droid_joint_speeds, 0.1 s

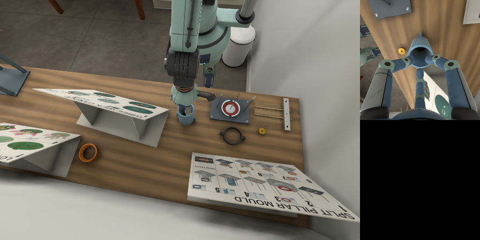R joints 0 16 117 0 39 38, 407 -2 143, 0 0 -100, 78 -63 0, 26, tips 0 -21 147, 19 11 147, -18 10 147. Torso joints 281. Base. Camera 673 51 731, -32 -11 -94, -16 99 -6

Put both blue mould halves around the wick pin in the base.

[0.00, 0.00, 0.00, 0.00, 0.00, 0.00, 0.48, 0.000, -0.100, 0.001, 0.092, 0.054, 0.000, -0.091, 0.054, 0.000, 0.000, 0.000, 0.000, 0.00]
